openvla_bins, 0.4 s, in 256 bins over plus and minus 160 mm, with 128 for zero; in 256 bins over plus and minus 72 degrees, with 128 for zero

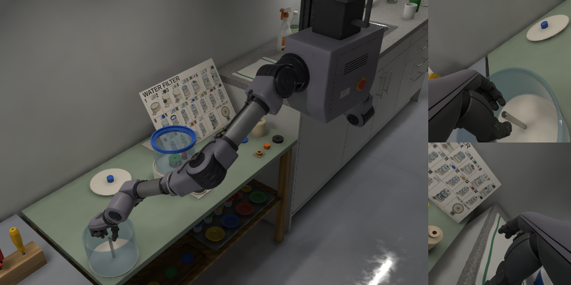R 364 -309 2059, 9 60 79, -70 -53 48, 96, tips 15 -12 123, 26 105 124, 5 106 125, -16 106 122, -40 102 103. L -370 328 1522, 3 82 57, 85 28 -44, 28, tips 15 -25 124, 22 -68 126, 5 -68 125, -11 -40 66, -27 -38 60. Base. Camera 1245, -3 -82 -57

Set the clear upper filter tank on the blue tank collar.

128 128 128 128 128 128 255 128 128 128 128 128 128 128 128 128 128 128 128 128 128 128 129 154 147 128 128 128 35 128 125 128 128 133 128 128 132 128 128 128 128 128 128 128 128 128 128
